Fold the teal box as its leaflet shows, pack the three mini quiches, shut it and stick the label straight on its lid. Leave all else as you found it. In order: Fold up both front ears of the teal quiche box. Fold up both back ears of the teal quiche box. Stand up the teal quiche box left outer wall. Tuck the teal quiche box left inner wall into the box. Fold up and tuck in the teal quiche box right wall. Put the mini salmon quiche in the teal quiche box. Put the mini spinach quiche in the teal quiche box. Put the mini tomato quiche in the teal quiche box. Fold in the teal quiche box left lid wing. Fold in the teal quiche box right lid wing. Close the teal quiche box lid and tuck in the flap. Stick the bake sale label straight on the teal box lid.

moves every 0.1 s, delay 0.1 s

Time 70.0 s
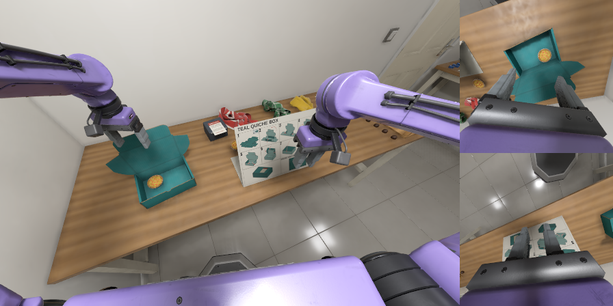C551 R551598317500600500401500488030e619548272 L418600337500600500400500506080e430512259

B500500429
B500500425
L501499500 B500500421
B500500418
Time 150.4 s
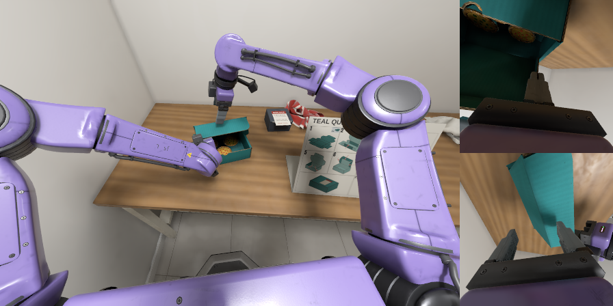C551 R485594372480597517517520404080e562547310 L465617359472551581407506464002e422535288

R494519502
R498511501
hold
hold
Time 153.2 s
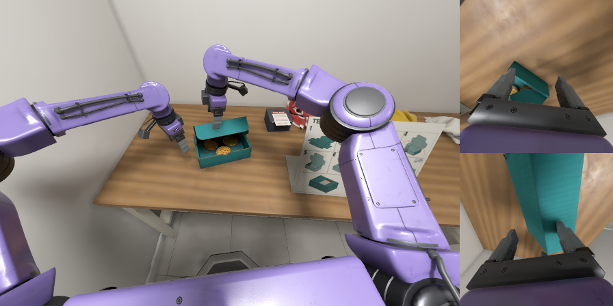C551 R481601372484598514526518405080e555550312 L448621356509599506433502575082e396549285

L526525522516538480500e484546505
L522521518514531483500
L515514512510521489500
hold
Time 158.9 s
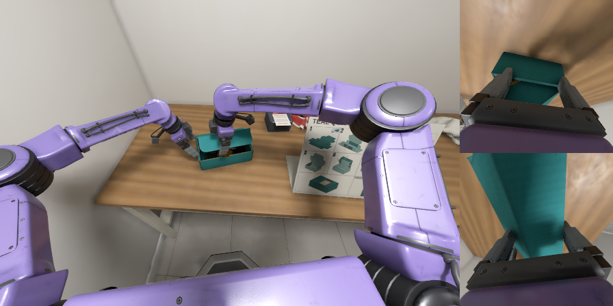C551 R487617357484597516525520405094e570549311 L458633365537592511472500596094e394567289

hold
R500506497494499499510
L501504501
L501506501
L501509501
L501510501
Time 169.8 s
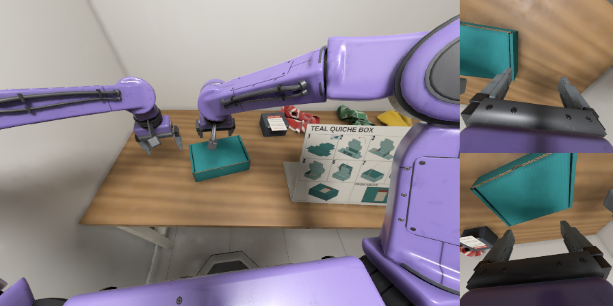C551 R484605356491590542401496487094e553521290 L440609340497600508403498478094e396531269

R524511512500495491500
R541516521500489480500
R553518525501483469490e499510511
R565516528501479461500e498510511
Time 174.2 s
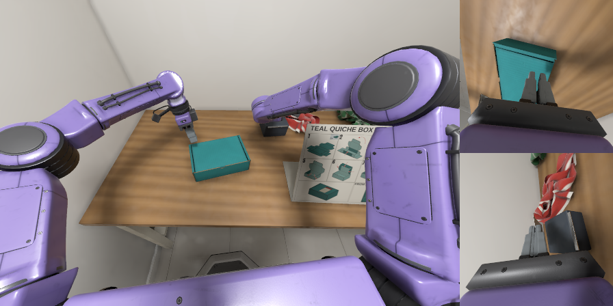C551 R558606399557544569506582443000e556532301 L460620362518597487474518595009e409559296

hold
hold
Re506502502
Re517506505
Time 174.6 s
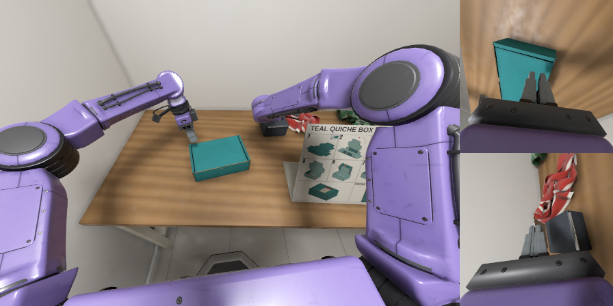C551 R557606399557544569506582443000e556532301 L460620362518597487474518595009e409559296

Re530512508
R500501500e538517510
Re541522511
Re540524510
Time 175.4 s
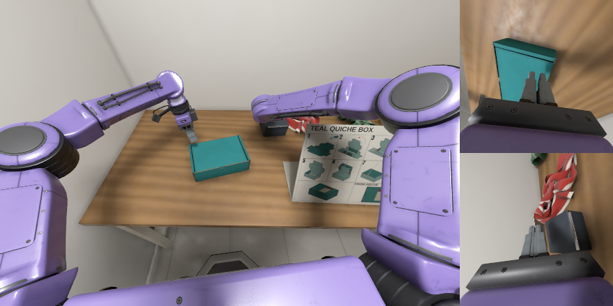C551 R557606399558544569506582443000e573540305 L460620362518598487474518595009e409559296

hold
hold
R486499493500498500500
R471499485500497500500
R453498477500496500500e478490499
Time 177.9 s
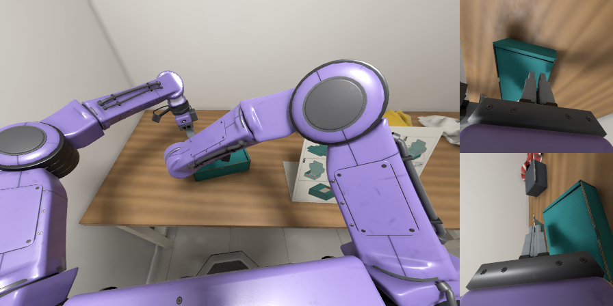C551 R491609354546544577515582445000e531534296 L460620362518597487474518595009e410559296

Re520521525
Re520523525
hold
hold
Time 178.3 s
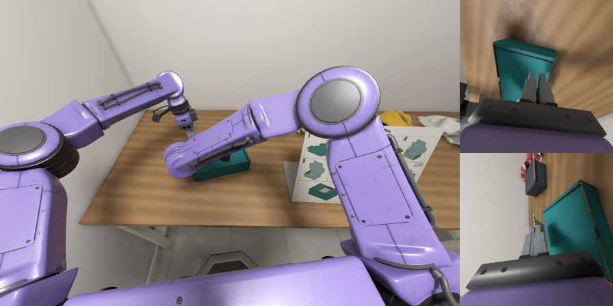C551 R491609354546544577515582444000e536539302 L460620362518598487474518595009e409559296

hold
hold
hold
R500501500
R499509500
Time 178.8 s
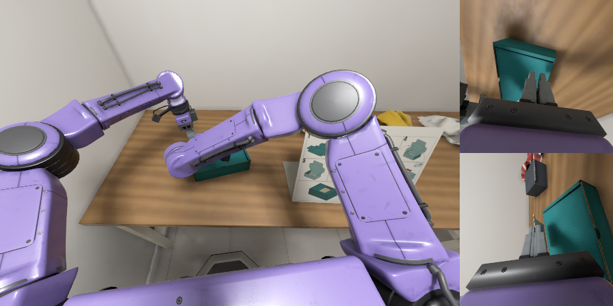C551 R491609354546544577515582445000e537541304 L460620362518597487474518595009e409559296

R499516499e496510505
R499519498
R500518498
R501516495
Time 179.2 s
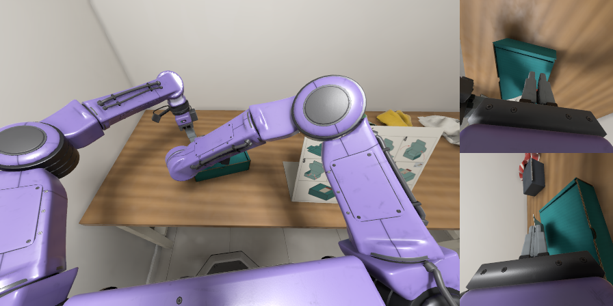C551 R491613353546544577515582445000e536543305 L460620362518598487474518595009e410559296

R502516492 L504501500
R502518490 L524504502499500499500
R503522489 L547509504497500499500
R503524490e493511503 L567514508
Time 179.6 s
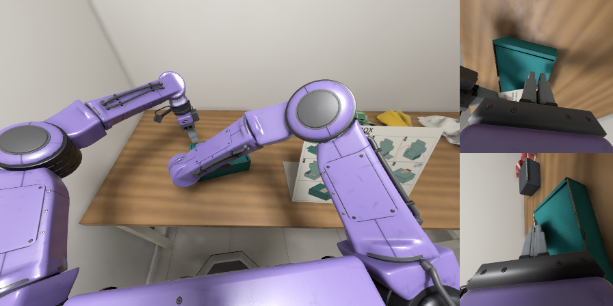C551 R492619351546544578515582445000e535545305 L464620362518597486474518595009e411560297

R504525491 L573518511
R503523493 L561523510
R502519494 L543526507
R500513495 L524525504
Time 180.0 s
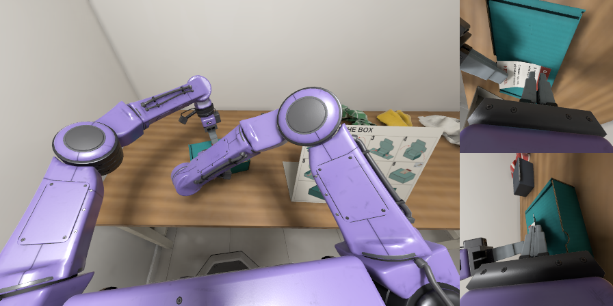C551 R492626349546544577515582445000e532548306 L483626365518597484474521594009e428564302

L511521502501500499500e509516503
L504514501
R500501499500500500510
R500501499500500500509
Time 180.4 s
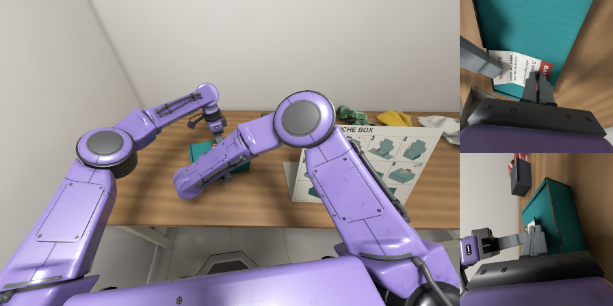C551 R493629348546543578515582445001e531550306 L487631366519597484474520595008e434569303

hold
R500500500
R500500500
R502498495
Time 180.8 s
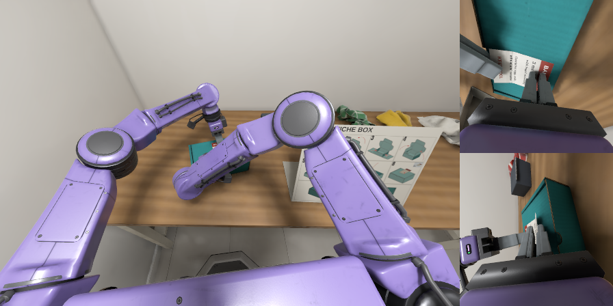C551 R492629348546543578515582445009e531550307 L487631366519597485474520595008e434569304

R505495487
R508488474e503481491
R512483465499500500500e504474487 L501504500
R516482469496500499500e512475491 L502497498501500500500
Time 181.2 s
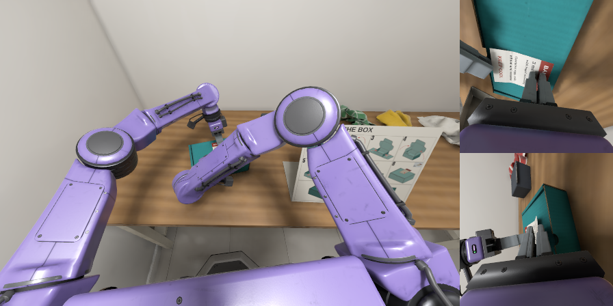C551 R494627343545543578515582445009e531547305 L487631366519597485474520595008e434569304

R521484479494500498516e521479496 L503488494504500501512
R527486490491500498500 L507481481509500502500
R532487494490500497523 L509479467513500503507
R534485495490500497500 L510491459516500504500
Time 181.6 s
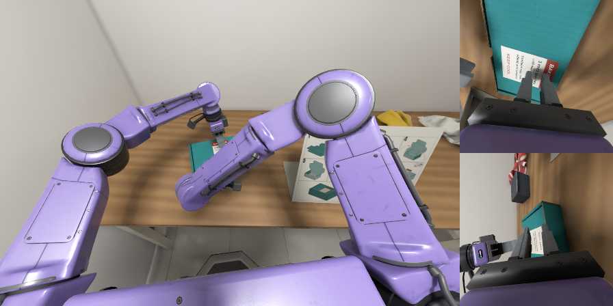C551 R500621336546548575517578440039e536540302 L489628363517598490474515595028e431565302

R535485495490500497504 L509506460517500504500
R532486496490501497500e542491502 L506519472513500503500
R528489498490501497500 L504524485
R520493499 L502519495
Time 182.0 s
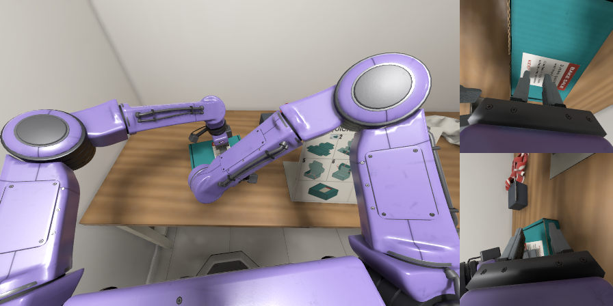C551 R510617335547554570519571432050e549536304 L491629353513599507473497596028e421555299

L500509499
L499486499e498497499
R501500499499500500500 L496466499499500500500e495489495
L485446497e484479487
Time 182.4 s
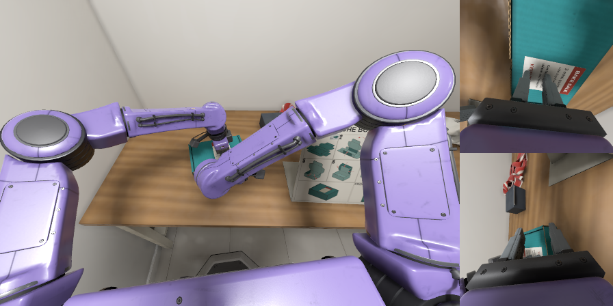C551 R514616334548557567520567429050e555535304 L491631351513599507473496596028e420555298

L469438492498500500516e472474480
L450442486e457475473
L435452482498501499525e446481467
L431464481498501499500e445488466
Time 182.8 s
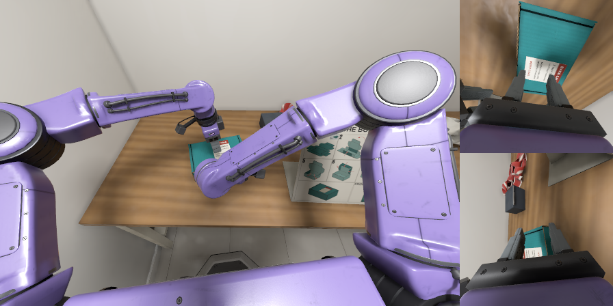C551 R514616334548557566520567428050e555535304 L482613349513599506473497596057e413548293

L436474482e452494468
L455483487498500500500
hold
hold
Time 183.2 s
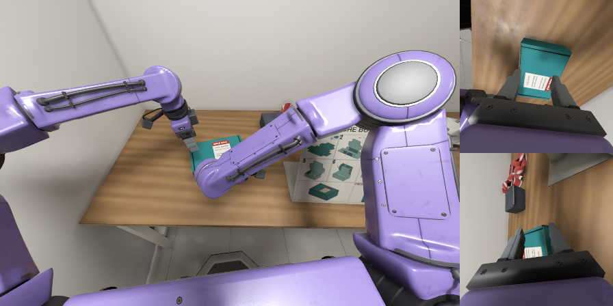C551 R514616334548557566520567428050e556535304 L464605344514599505474499596060e398545283

hold
hold
hold
hold
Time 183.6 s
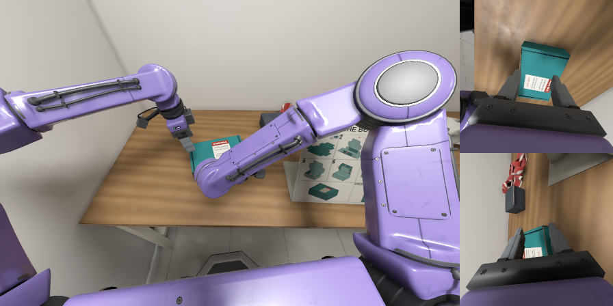C551 R514616334548557566520567428050e556535304 L462604344514599504474499596060e396544282

hold
hold
hold
hold
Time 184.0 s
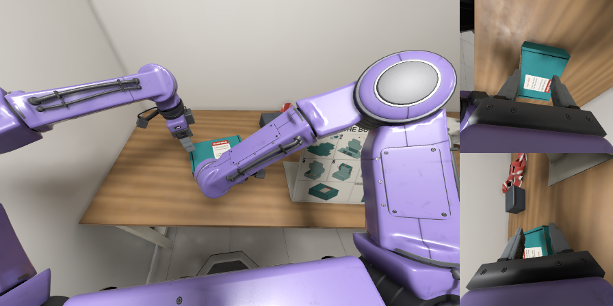C551 R514616334548557566520567428050e556535304 L462604344514599504474499596060e396544282

hold
hold
hold
hold
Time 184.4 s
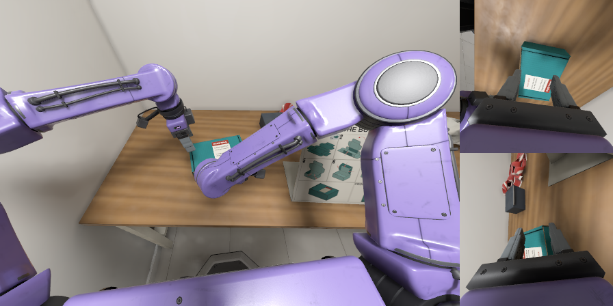C551 R514616334548557566520567428050e556535304 L462604344514599504474499596060e396544282

done
